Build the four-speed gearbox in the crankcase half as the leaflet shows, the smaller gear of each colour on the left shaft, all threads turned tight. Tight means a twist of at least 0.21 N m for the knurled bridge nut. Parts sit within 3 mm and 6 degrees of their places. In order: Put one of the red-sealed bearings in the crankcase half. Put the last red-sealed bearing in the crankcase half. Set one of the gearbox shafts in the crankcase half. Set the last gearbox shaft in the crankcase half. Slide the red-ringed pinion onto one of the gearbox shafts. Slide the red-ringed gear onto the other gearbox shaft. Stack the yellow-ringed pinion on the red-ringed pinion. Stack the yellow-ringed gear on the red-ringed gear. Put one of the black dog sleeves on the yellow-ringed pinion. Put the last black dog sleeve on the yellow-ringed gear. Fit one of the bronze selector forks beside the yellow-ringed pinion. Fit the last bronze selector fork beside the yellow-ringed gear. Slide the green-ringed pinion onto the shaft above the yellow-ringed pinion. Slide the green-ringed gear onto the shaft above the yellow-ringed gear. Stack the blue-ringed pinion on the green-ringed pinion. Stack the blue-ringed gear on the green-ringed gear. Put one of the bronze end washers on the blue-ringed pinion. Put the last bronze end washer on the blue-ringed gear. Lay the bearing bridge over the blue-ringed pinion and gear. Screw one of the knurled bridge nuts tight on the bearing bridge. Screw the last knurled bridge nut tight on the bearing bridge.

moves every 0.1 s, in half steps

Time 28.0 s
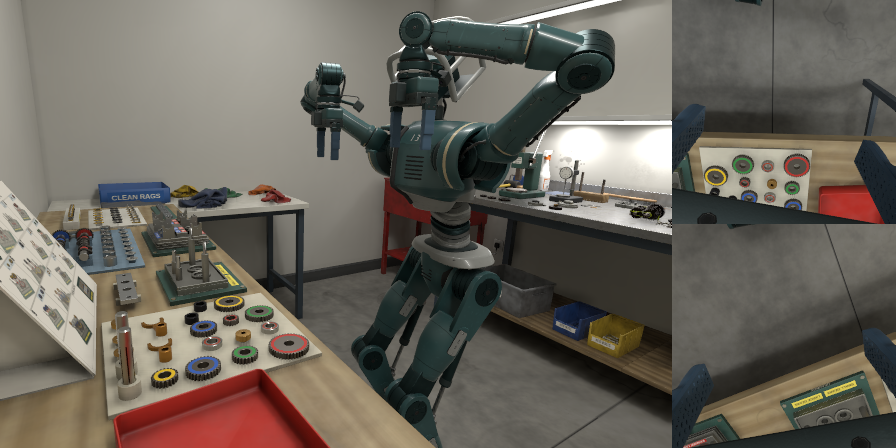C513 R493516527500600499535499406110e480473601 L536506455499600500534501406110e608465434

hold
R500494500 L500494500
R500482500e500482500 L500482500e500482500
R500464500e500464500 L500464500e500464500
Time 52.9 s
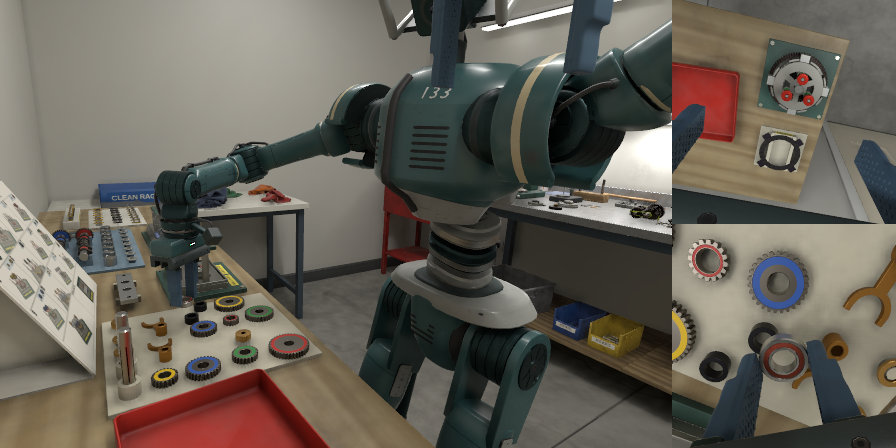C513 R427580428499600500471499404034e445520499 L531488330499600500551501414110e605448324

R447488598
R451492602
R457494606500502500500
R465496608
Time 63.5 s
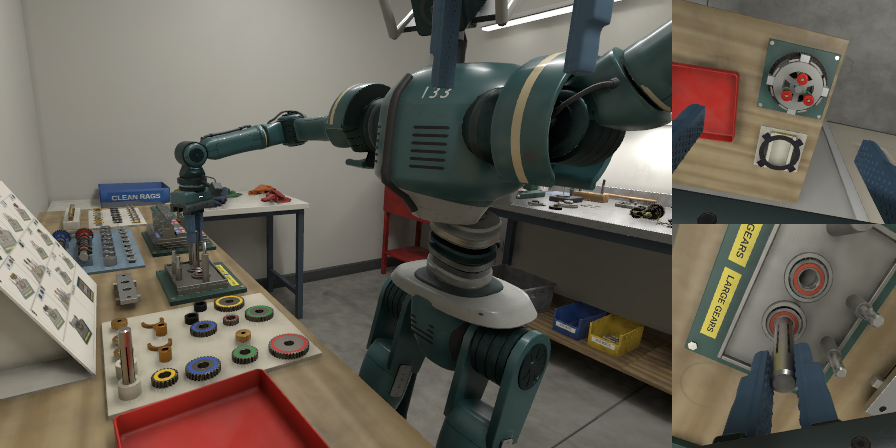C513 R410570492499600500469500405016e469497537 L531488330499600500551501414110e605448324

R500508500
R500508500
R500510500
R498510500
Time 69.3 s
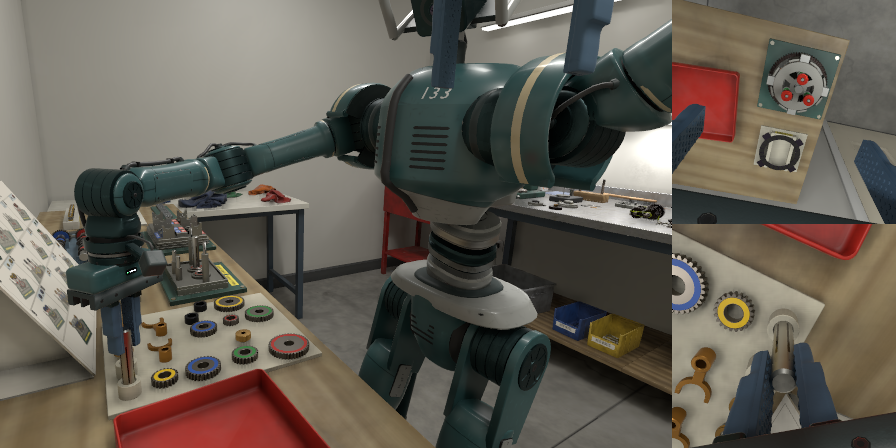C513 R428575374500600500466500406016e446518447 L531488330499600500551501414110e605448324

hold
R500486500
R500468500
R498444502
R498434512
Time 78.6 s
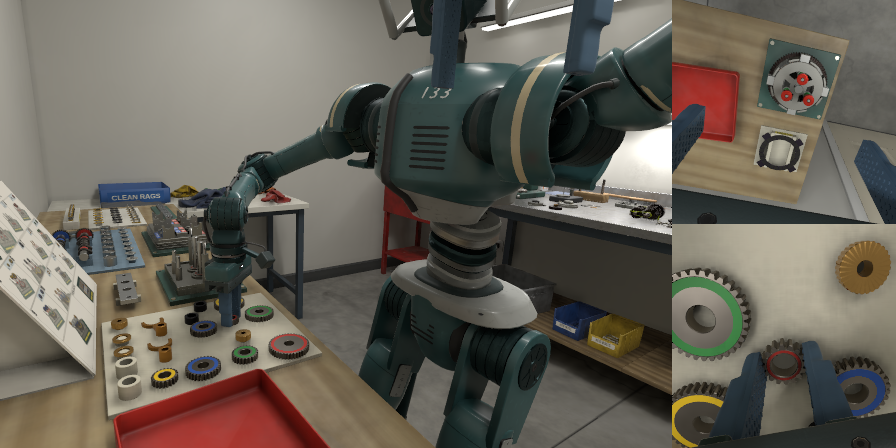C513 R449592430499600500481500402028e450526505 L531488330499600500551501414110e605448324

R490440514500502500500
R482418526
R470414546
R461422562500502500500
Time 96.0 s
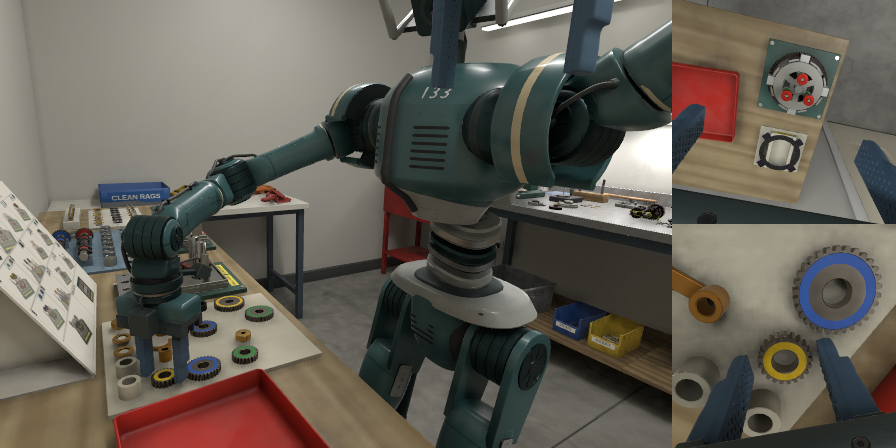C513 R437592382500600500597500477047e446526456 L531488330499600500551501414110e605448324

R500508500500502500460
R500504500500502500460
R500500500500500500462
hold
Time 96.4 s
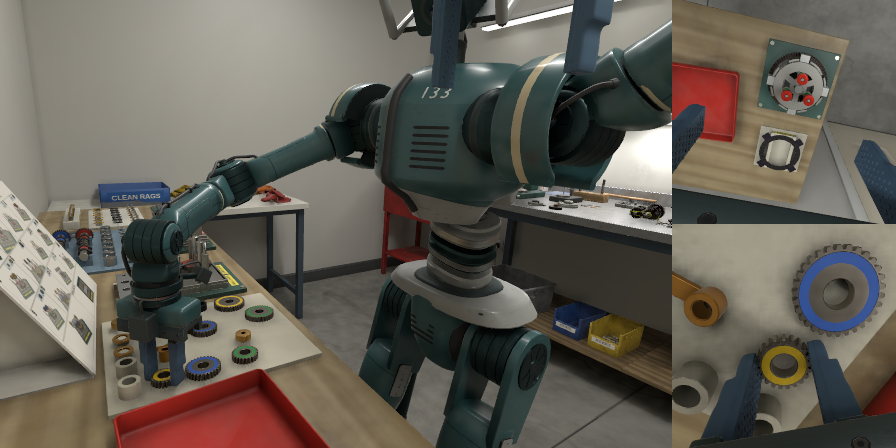C513 R437593382500600500597500476035e446526456 L531488330499600500551501414110e605448324

hold
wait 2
R500486502
R498470508
R494448528
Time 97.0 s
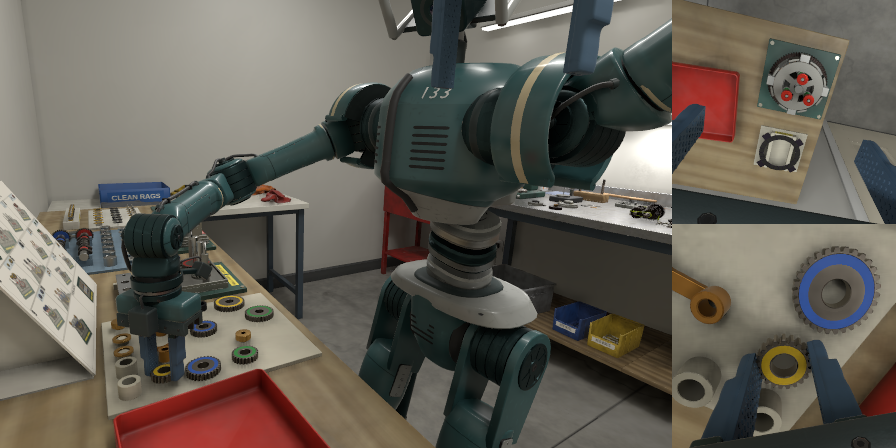C513 R437590383500600500597500476035e445525457 L531488330499600500551501414110e605448324

R488436554
R485436576500500500500e475464578
R483444590
R481452596
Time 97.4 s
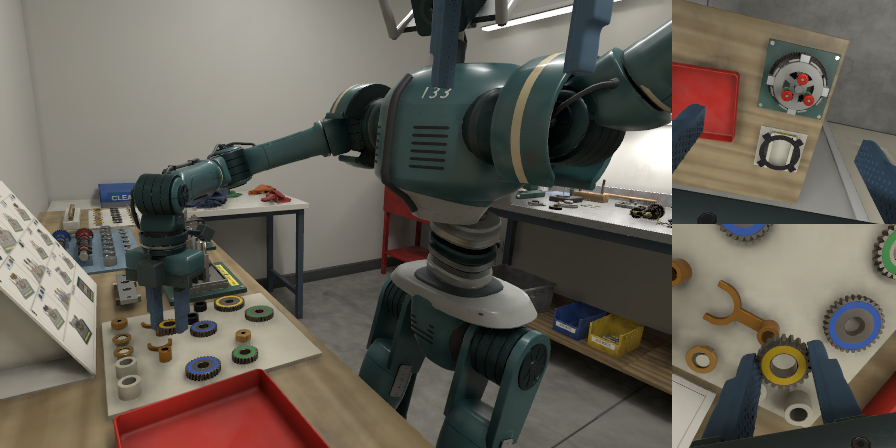C513 R434577397499600499597500476035e440519473 L531488330499600500551501414110e605448324

R479460600
R479464602
R479468602
R479470604
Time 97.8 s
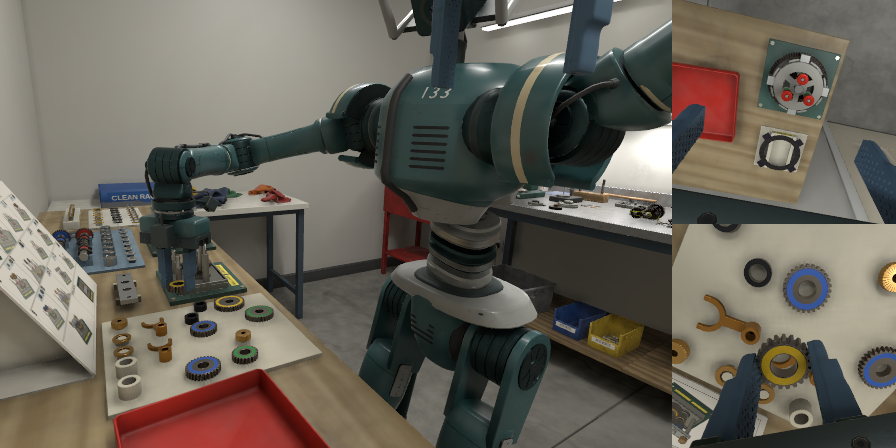C513 R429569419499600499597500476035e441514494 L531488330499600500551501414110e605448324

R479472604
R479476604
R479478604
R479480604
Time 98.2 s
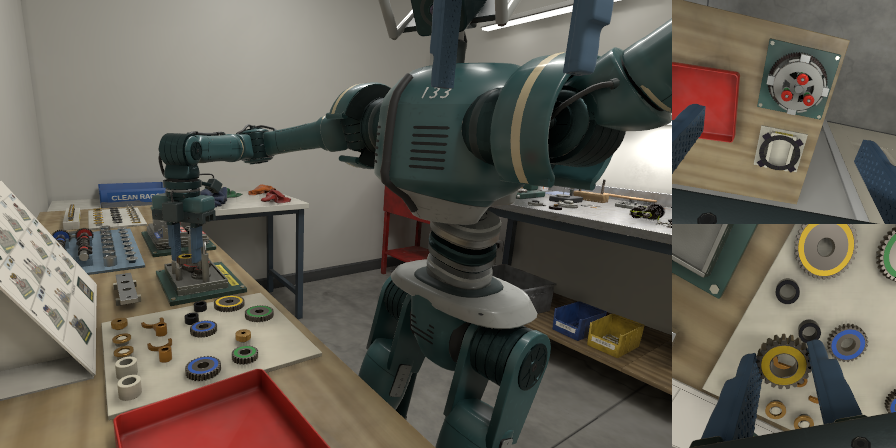C513 R425564442499600499597500476035e448508513 L531488330499600500551501414110e605448324

R477482604
R477484606
R477488606
R479494600
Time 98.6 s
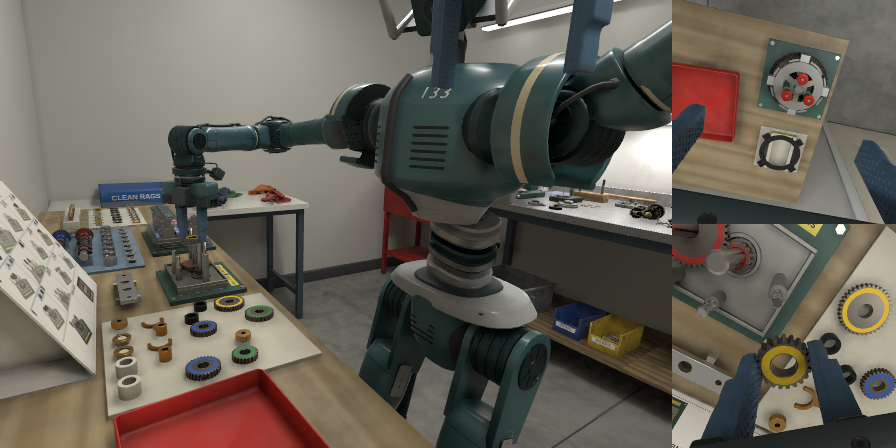C513 R420560464499600500597501476035e459502529 L531488330499600500551501414110e605448324

R481500590
R487506562
R492512536
R496510514
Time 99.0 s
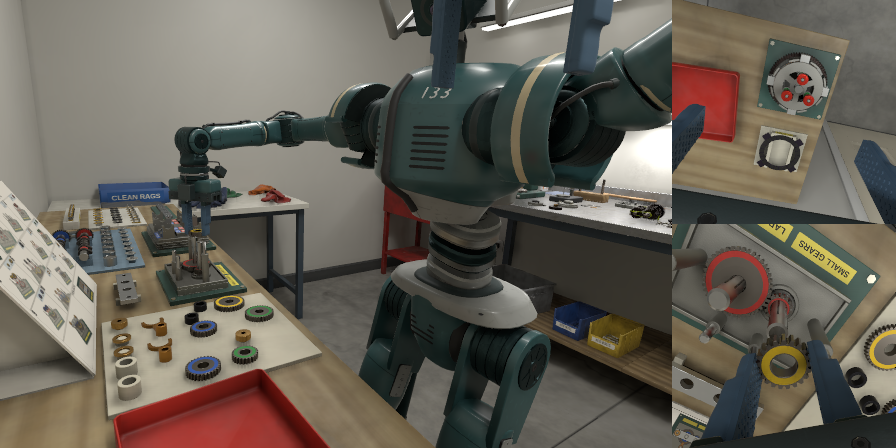C513 R417561479499600500597501477035e466498536 L531488330499600500551501414110e605448324

hold
R500500500
hold
R500502502
R502506506
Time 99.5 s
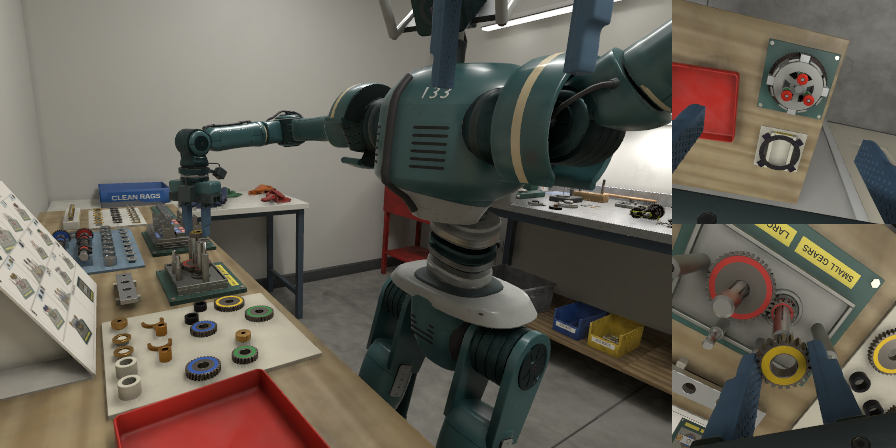C513 R417562480499600500597501477035e466498536 L531488330499600500551501414110e605448324

R504512512
R502518510
R500522506
R500530500
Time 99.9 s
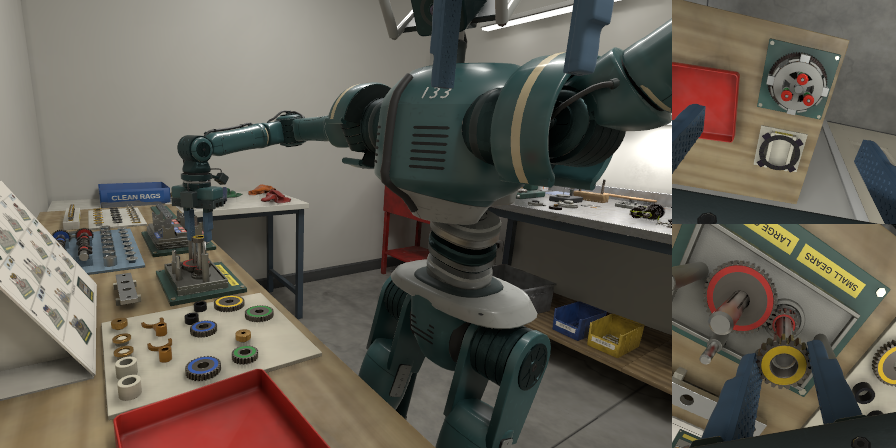C513 R417566481499600500597501477035e467498536 L531488330499600500551501414110e605448324

R500536500
R500548500
R500556500
R500554500
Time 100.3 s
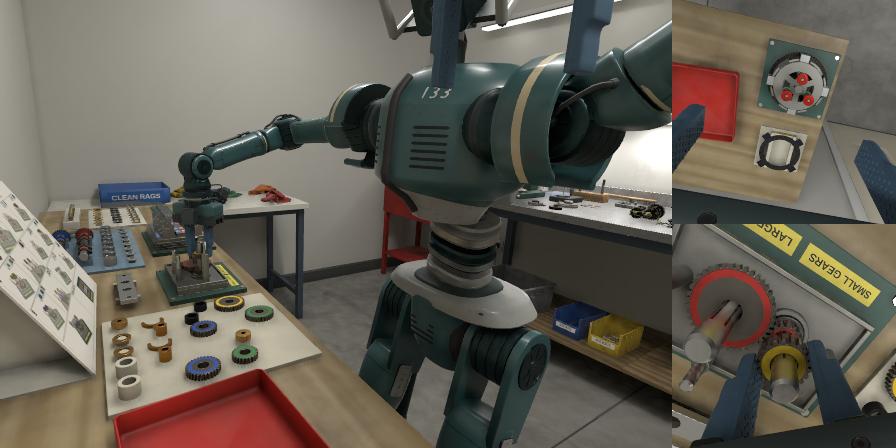C513 R417577481499600500597501477035e466500535 L531488330499600500551501414110e605448324

R500544500
R500530500
R500518500
hold
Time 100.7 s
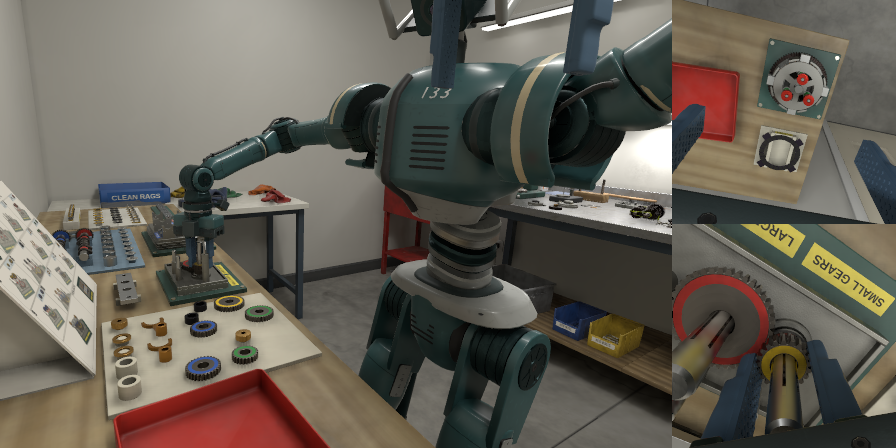C513 R417583481499600500597501477035e465502534 L531488330499600500551501414110e605448324

hold
hold
R500500500500500500510
R500500500500500500507
hold
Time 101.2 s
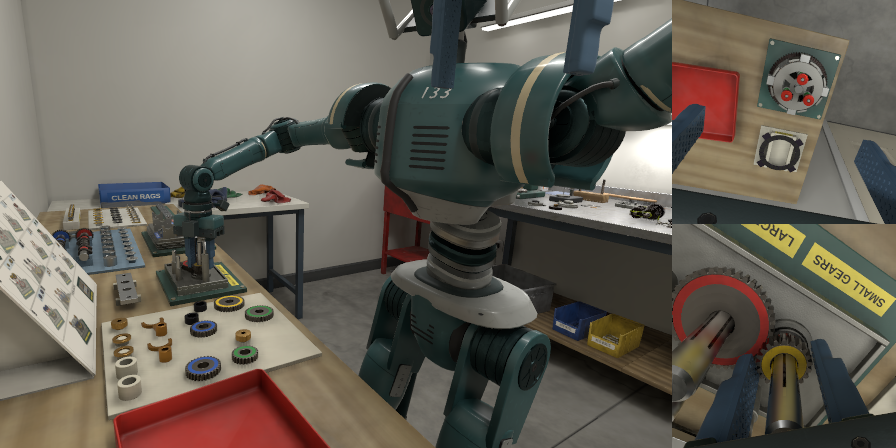C513 R417583481499600500597501477042e465502534 L531488330499600500551501414110e605448324

hold
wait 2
R500486500500500500532
R502466498
R504436496
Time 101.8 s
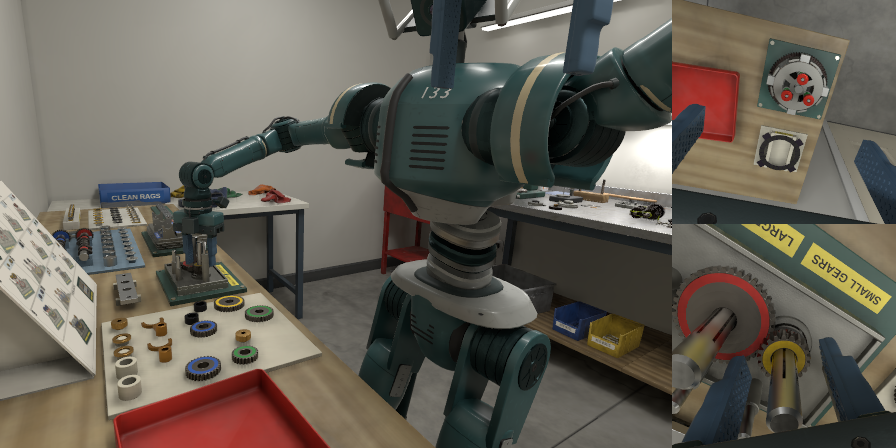C513 R417580481499600500597501477056e465501535 L531488330499600500551501414110e605448324

R508414490
R518410478
R530420464
R544448448
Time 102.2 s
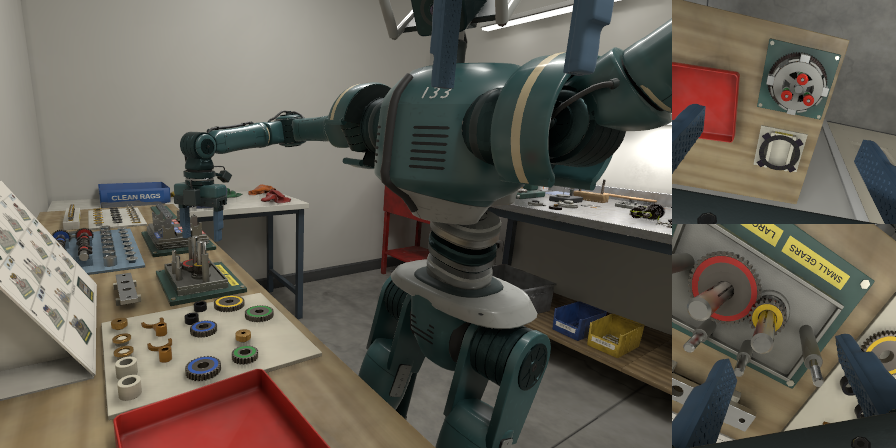C513 R421562477499600500597501476074e467498536 L531488330499600500551501414110e605448324

R555478436
R561510427e472512478
R563536425e466516468
R559556430
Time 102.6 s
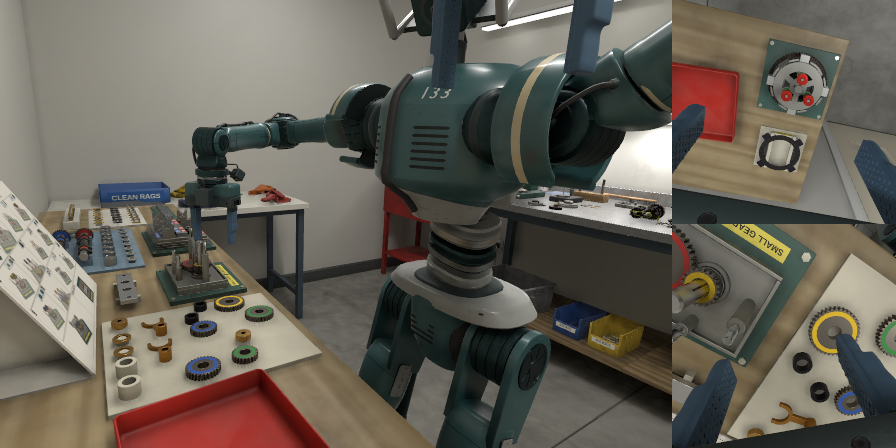C513 R433562461499600500597501476074e461500531 L531488330499600500551501414110e605448324

R553572438
R540584452
R528586468
R514568484
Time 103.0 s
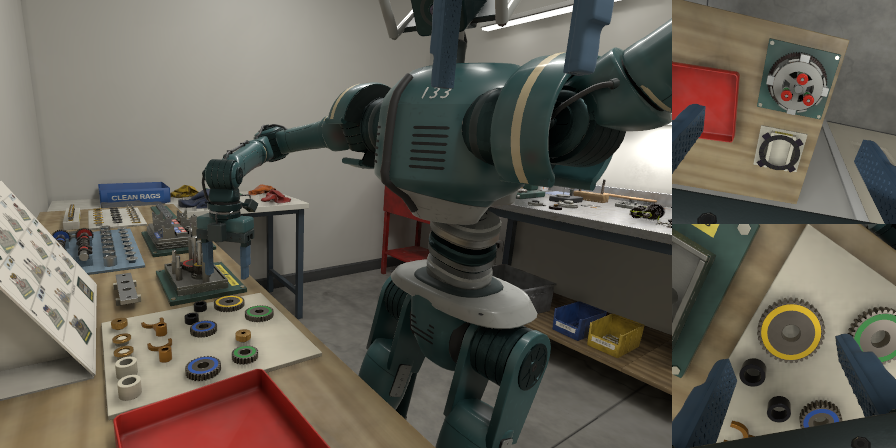C513 R442579451499600500597501476074e455509523 L531488330499600500551501414110e605448324

R504544494
R500522500
hold
hold
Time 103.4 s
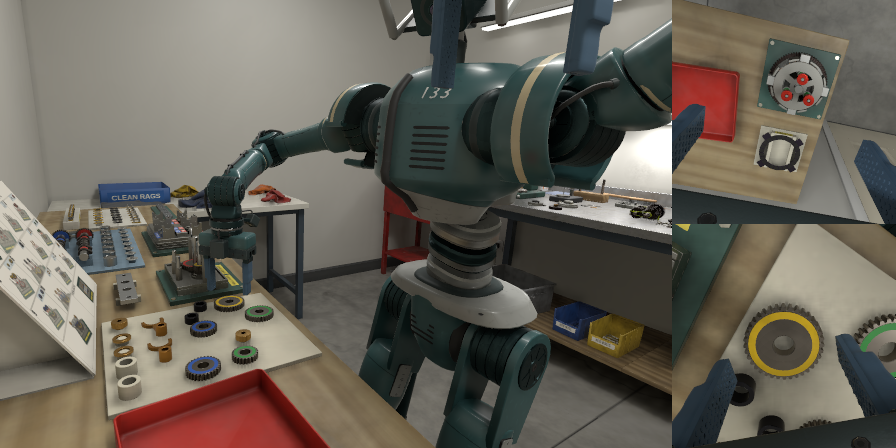C513 R443585450499600500597501476074e455511522 L531488330499600500551501414110e605448324

hold
R500510500
R500522500
R500530500
R498532500
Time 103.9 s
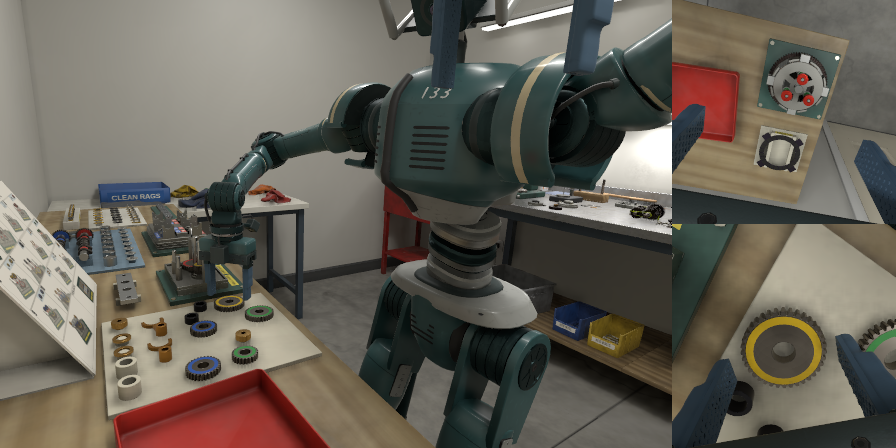C513 R443589450499600500597501476074e455512521 L531488330499600500551501414110e605448324

R500526500
R500516500500500500460
R500508500500500500460
R500504500500500500460
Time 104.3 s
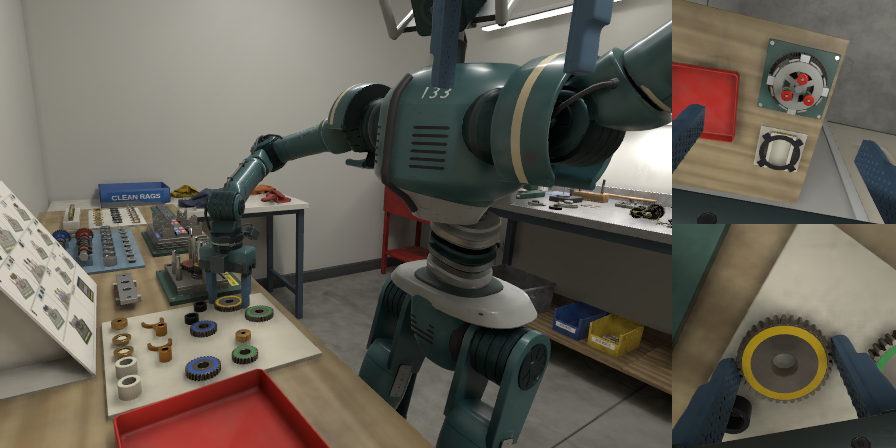C513 R443593450499600500597501477063e455514521 L531488330499600500551501414110e605448324

R500500500500500500460
R500500500500500500490
R500500500500500500490
R500500500500500500490
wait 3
R500486500
R500468500
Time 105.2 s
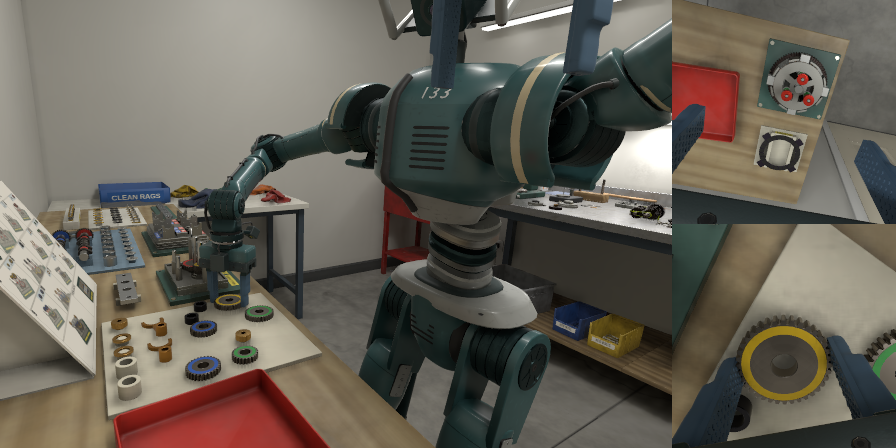C513 R443591450499600500597501477062e455514521 L531488330499600500551501414110e605448324

R498438502
R496412506500498500500
R488398516500496500500
R476400528500496500500
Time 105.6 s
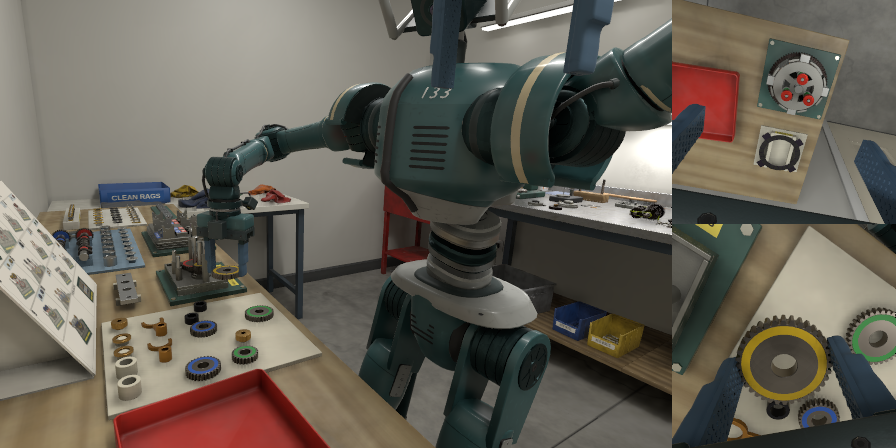C513 R441573452499600500598501478062e456507525 L531488330499600500551501414110e605448324

R462412544500496500500
R450430558500496500500
R441452572500496500500
R433470579500494500500
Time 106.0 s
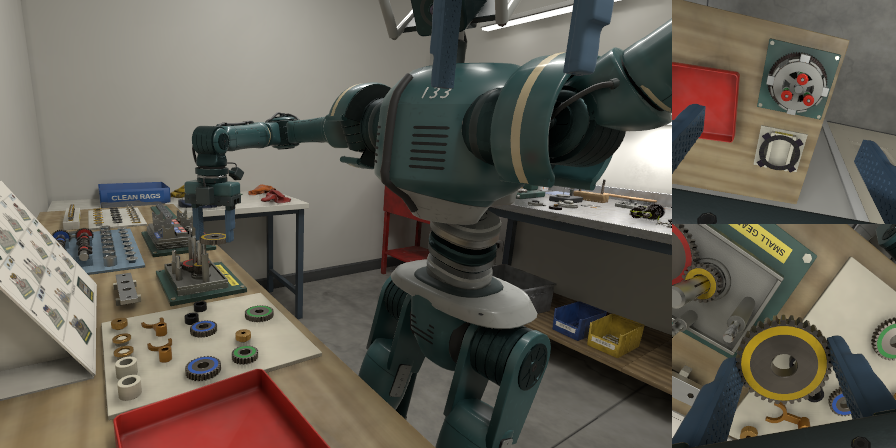C513 R430559466500600500598500481062e463500533 L531488330499600500551501414110e605448324

R431488583
R431500583502496502500
R433510581502496502500
R439514573500496500500
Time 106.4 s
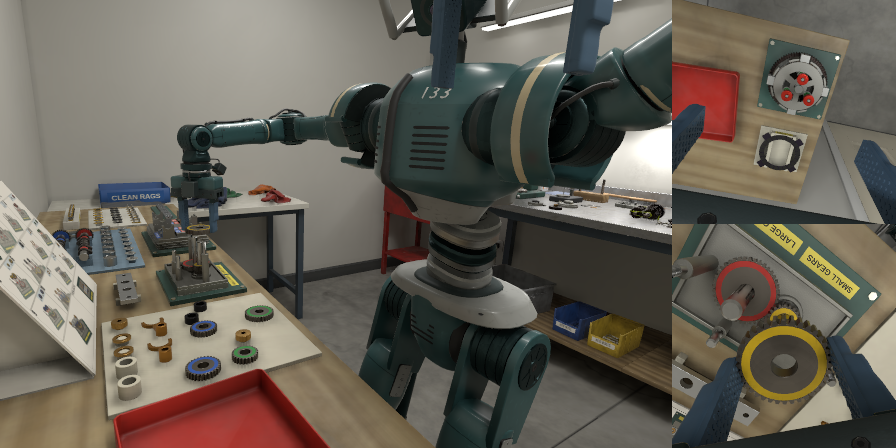C513 R416560484499600500599501484062e468497537 L531488330499600500551501414110e605448324

R454514554
R472510534
R488504514
hold
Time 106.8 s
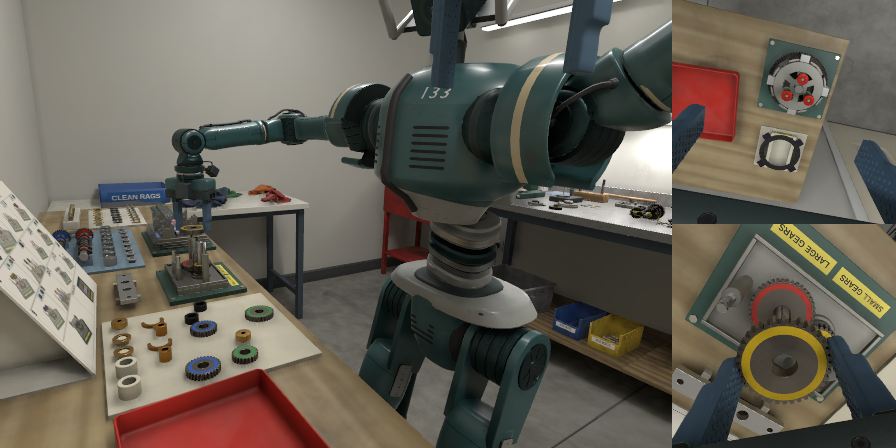C513 R410562490500600500599500485062e468497537 L531488330499600500551501414110e605448324

hold
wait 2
R500504508
R500510514
R502518512
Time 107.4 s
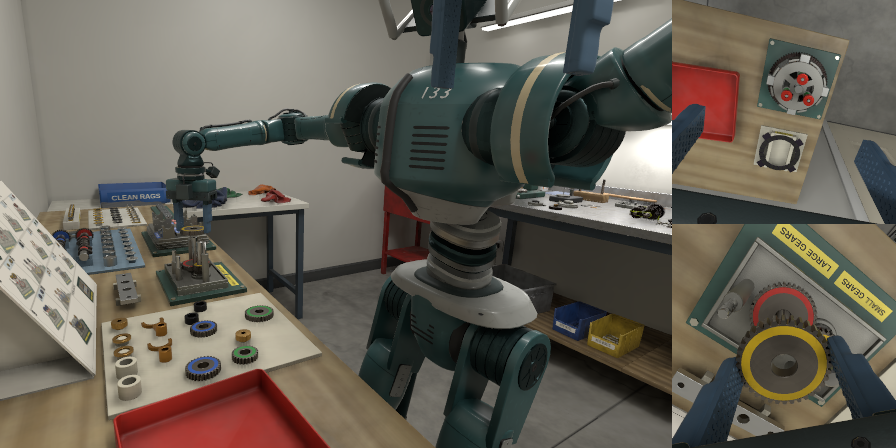C513 R410563491500600500599500485062e469496538 L531488330499600500551501414110e605448324

R500522504
R500528502
R500534500
R500546500
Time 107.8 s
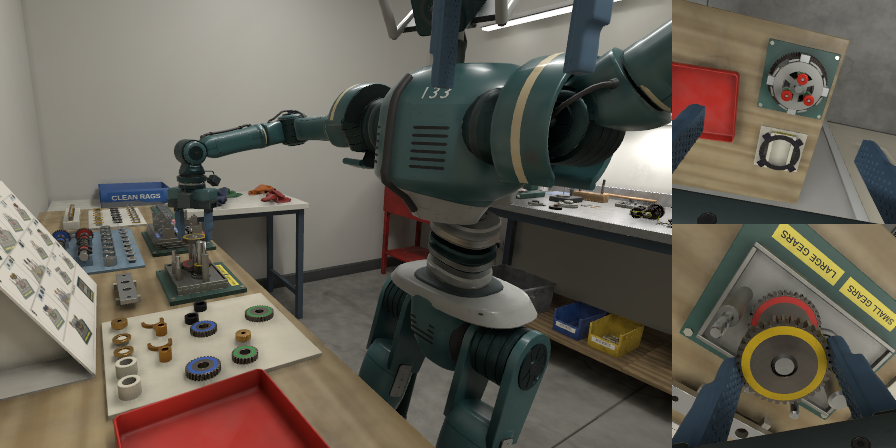C513 R410569492500600500599500485062e469497537 L531488330499600500551501414110e605448324

R500556500
R500552500
R500544500
R500530500
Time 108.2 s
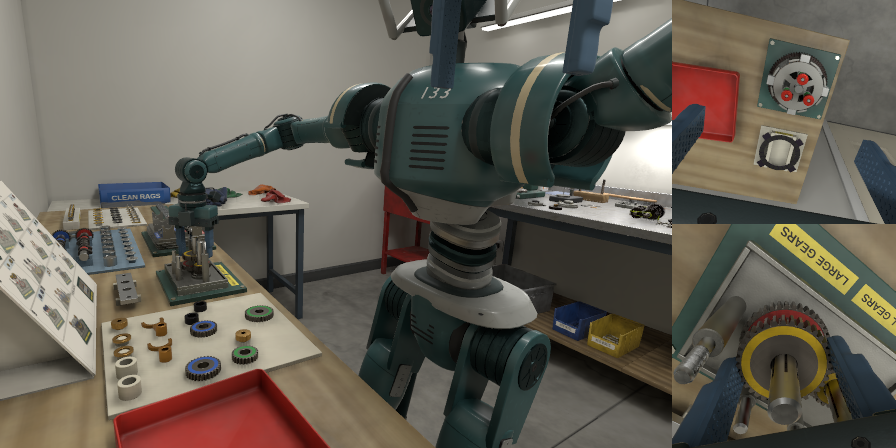C513 R410580492500600500599500485062e467500536 L531488330499600500551501414110e605448324

R500516500
R500506500
hold
hold
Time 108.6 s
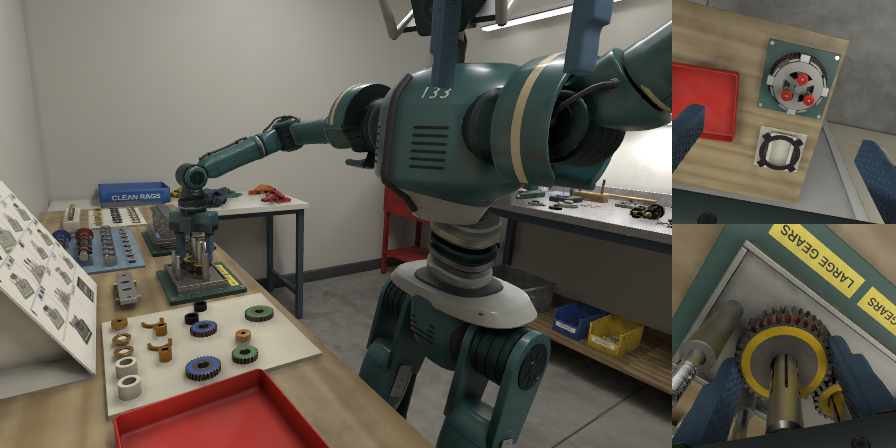C513 R410583492499600500599501485062e466501535 L531488330499600500551501414110e605448324

R502500500500498500510
R502500500500498500507
R502500500500500500500
R500500500
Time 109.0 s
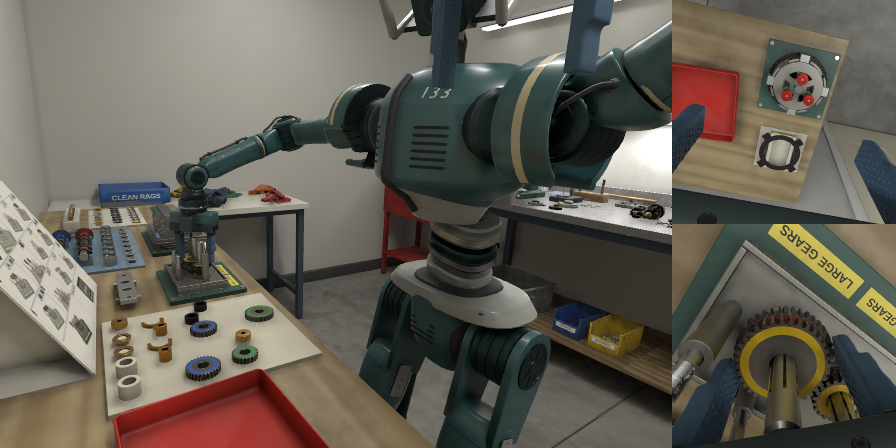C513 R411583492499600500599501486069e466500535 L531488330499600500551501414110e605448324

hold
hold
R500486500
R500470498
R502444496
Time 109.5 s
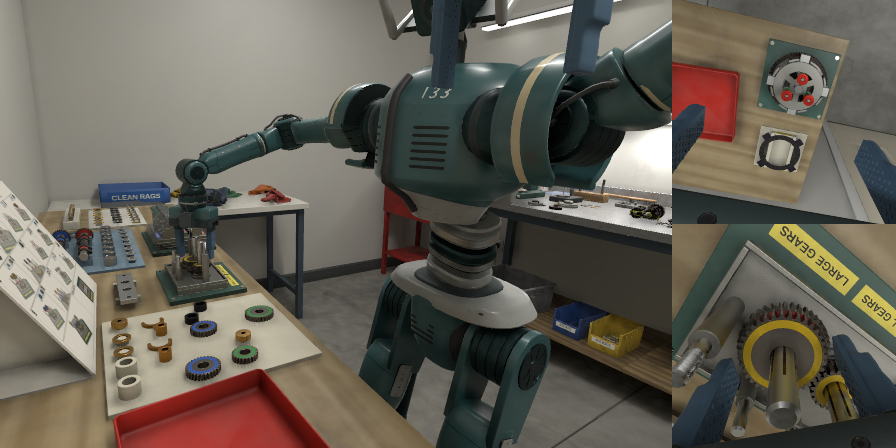C513 R411579492499600500599501486069e467500536 L531488330499600500551501414110e605448324

R504424488500500500469
R510416474
R518422458
R525442440500498500500
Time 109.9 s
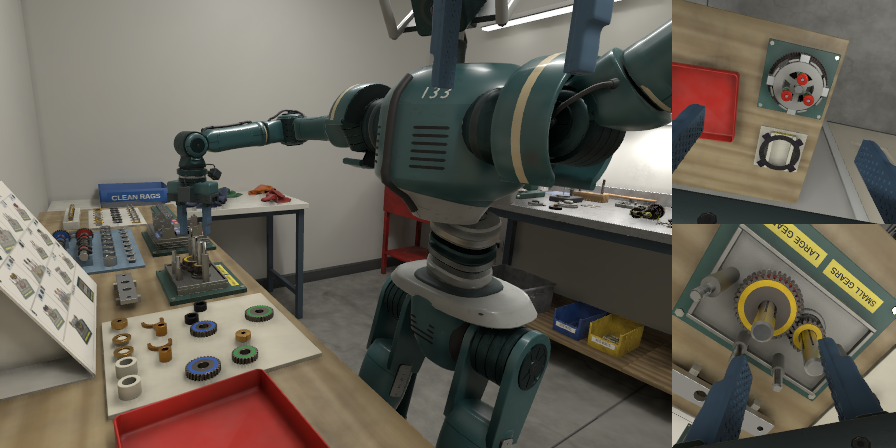C513 R413562485499600500599501486045e468497537 L531488330499600500551501414110e605448324

R529464424
R533490412e464514470
R535512408e458514462
R535530408e458524456
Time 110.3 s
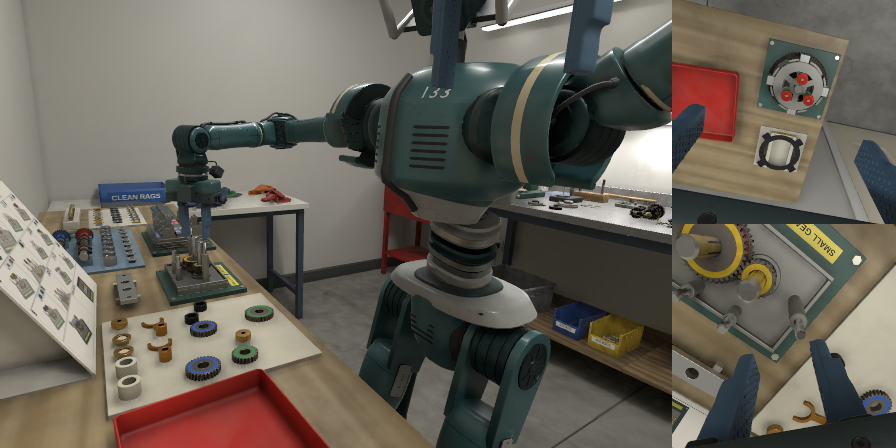C513 R420561466499600500599501486038e461500531 L531488330499600500551501414110e605448324

R535544412e458528452
R533556418e462534450
R527562426500498500500
R523572440
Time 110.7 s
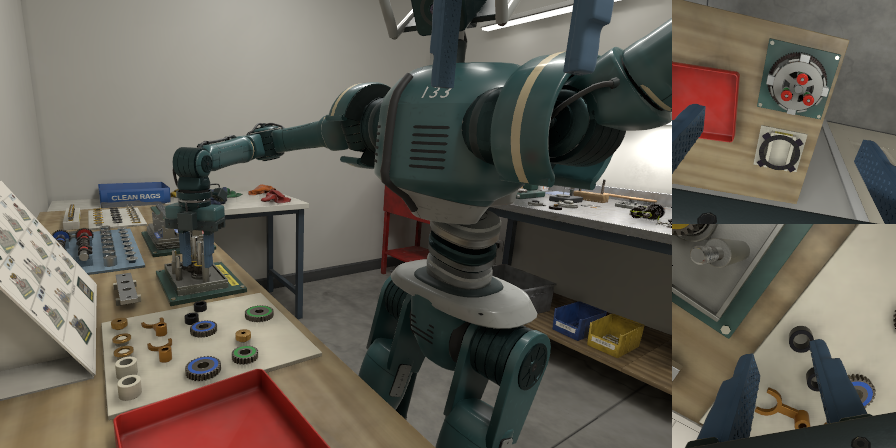C513 R427573449499600500599501487038e453507521 L531488330499600500551501414110e605448324

R518574456
R510558474
R504536490
R500518498
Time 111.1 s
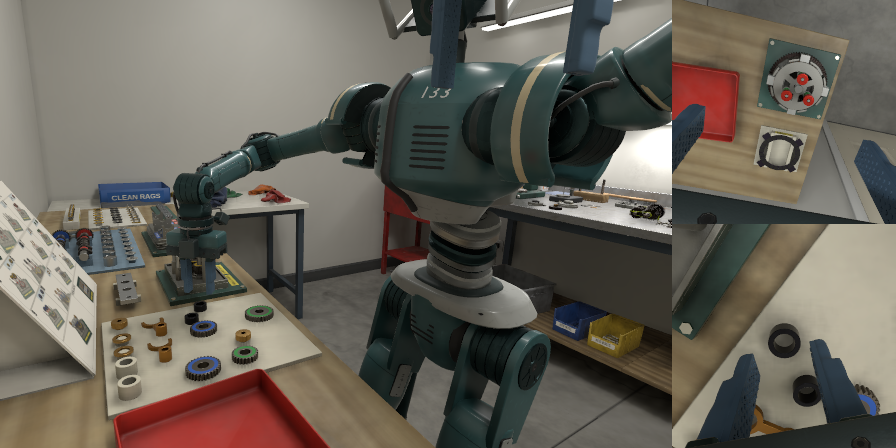C513 R429584444499600500599501487038e450513515 L531488330499600500551501414110e605448324

R500506500
hold
hold
R500510500
R500522500
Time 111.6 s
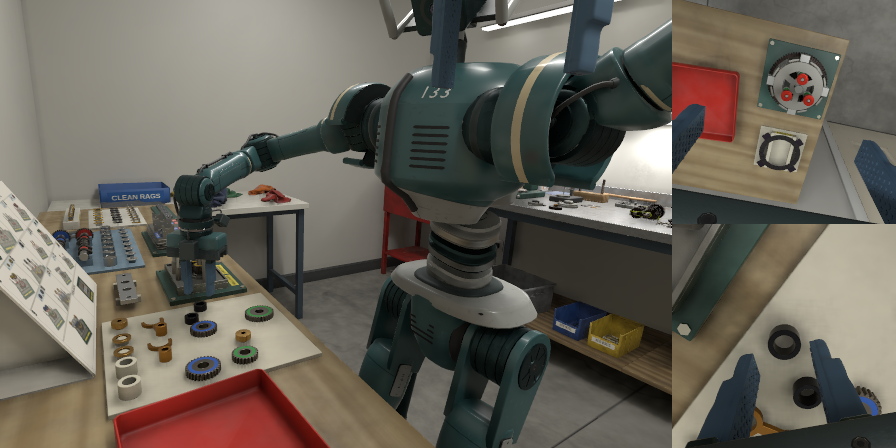C513 R429585444499600500599501487038e450514515 L531488330499600500551501414110e605448324

R500532500
R500534500
R500528500
R500518500500500500462
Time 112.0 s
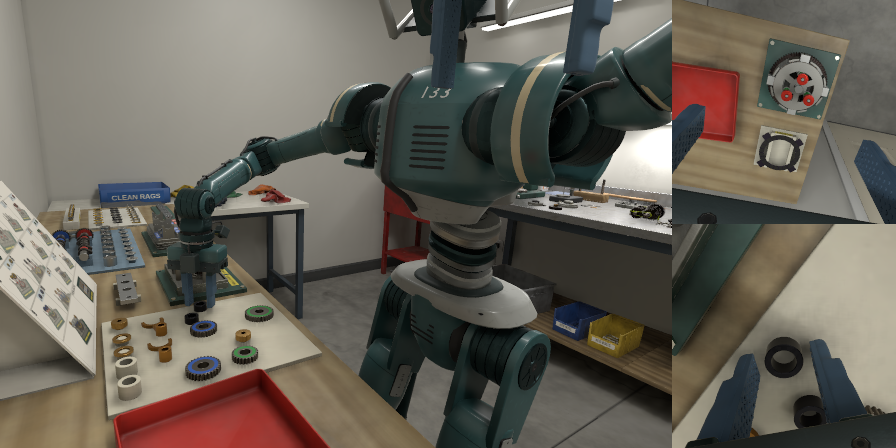C513 R429592444499600500599501487038e451516514 L531488330499600500551501414110e605448324

hold
R500502500
hold
R500500500500502500500
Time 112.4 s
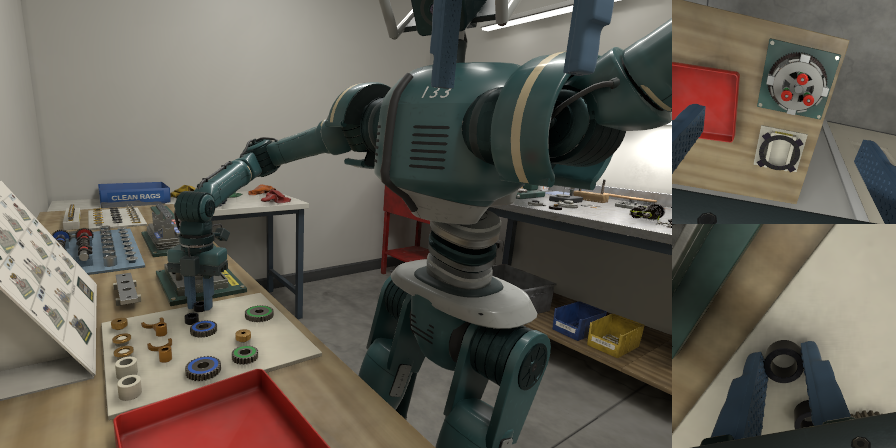C513 R429593444499600500599501487026e451517513 L531488330499600500551501414110e605448324

hold
hold
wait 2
R500488500
R498470502
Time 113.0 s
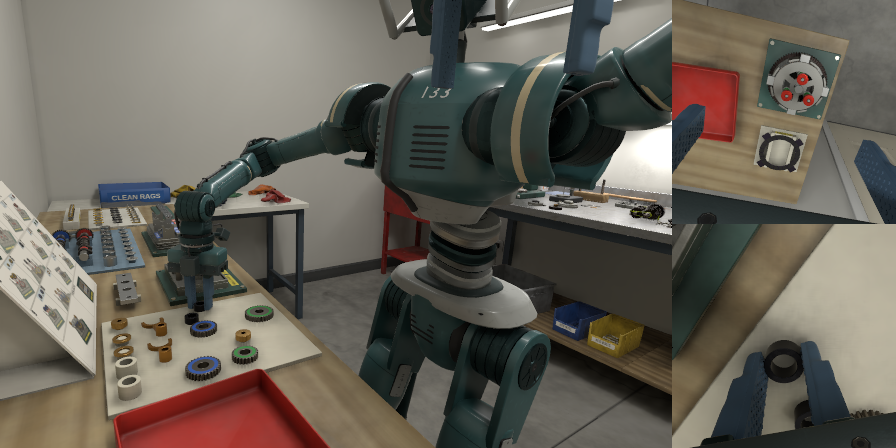C513 R429592444500600500599500486026e451516514 L531488330499600500551501414110e605448324

R488442506
R480422512
R472414524
R468414540
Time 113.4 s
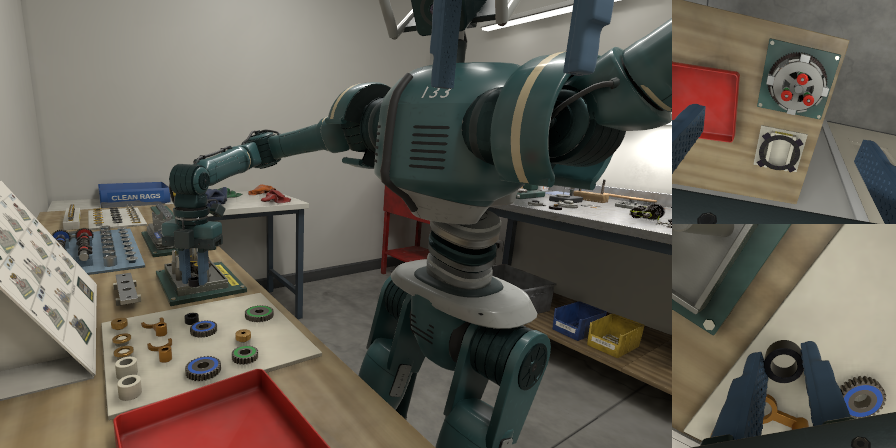C513 R425577447499600500599501486026e451511517 L531488330499600500551501414110e605448324

R469422560
R471432574
R477446584
R483460590500502500500
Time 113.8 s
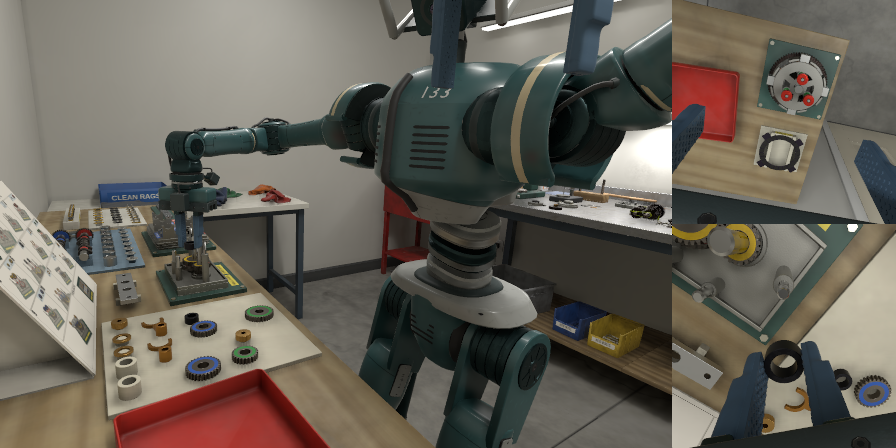C513 R419562462499600500599501486026e457503527 L531488330499600500551501414110e605448324

R489478588
R493494578
R494508552
R496516526
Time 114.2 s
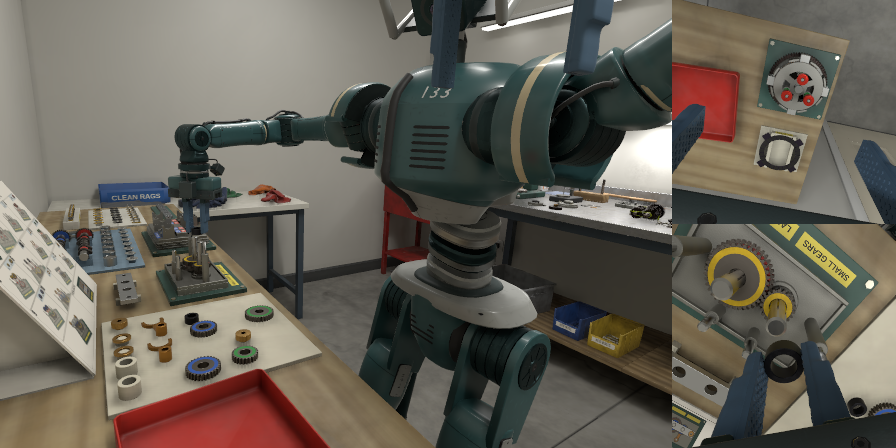C513 R417560478499600500599501486026e466498536 L531488330499600500551501414110e605448324

R496512508
R498506502
hold
hold
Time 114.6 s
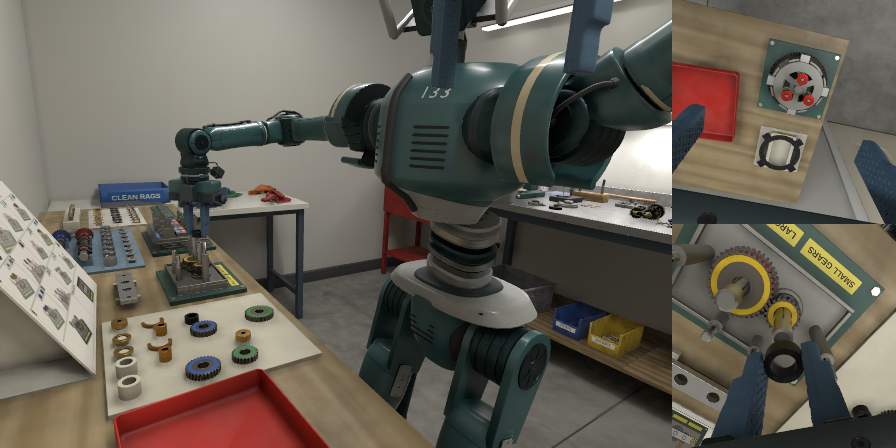C513 R417561479499600500599501486026e466498536 L531488330499600500551501414110e605448324

R502508506
R502516512
R500522512
R500526506
